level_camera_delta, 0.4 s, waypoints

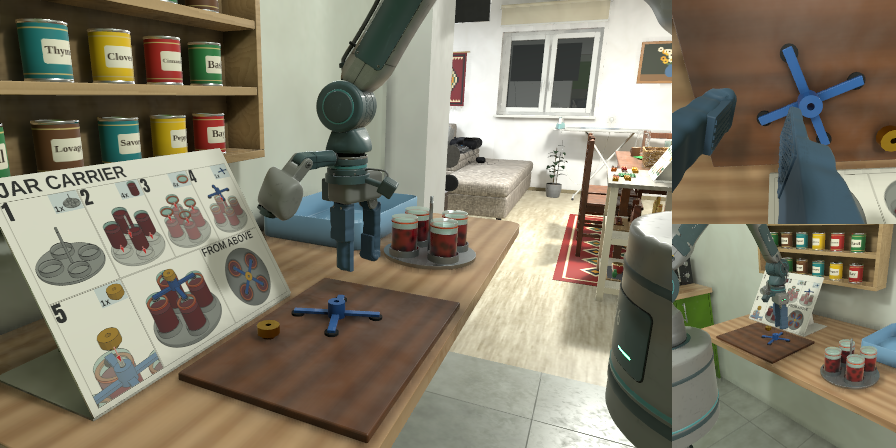R 20 264 782, 1 100 0, -74 1 -68, 42. Base. Camera 361, 0 25 97, 100 0 0

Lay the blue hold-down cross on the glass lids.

R468521461499506501500 B500500500
